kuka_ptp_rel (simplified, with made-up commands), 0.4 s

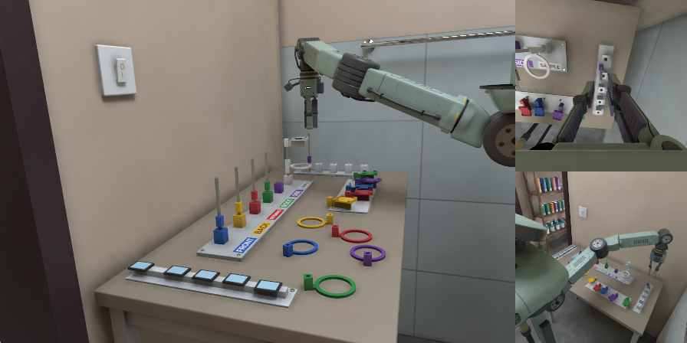R joints 1 113 89 55 71 104 -69, 762 -324 181, 0 0 -100, 17 -99 0, 22. Torso joints 610. Base. Camera 364 935 324, 42 -88 -22, -90 -42 -5

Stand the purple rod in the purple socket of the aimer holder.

PTP_REL {A1 -0.78, A2 -0.91, A3 0.24, A4 1.85, A5 0.26, A6 -1.25, A7 -0.77}
